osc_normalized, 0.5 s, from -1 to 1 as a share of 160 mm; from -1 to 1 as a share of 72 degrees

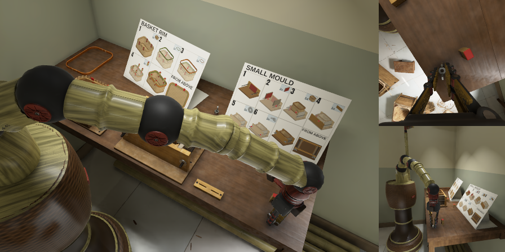R 729 -413 10, 0 1 -100, 99 16 0, 18. Base. Camera 263 -578 869, 34 57 -75, 89 -45 6

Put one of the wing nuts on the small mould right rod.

[-0.224, -0.108, 0.157, -0.108, 0.015, 0.354, 1.00, 0.000, 0.000, 0.000]
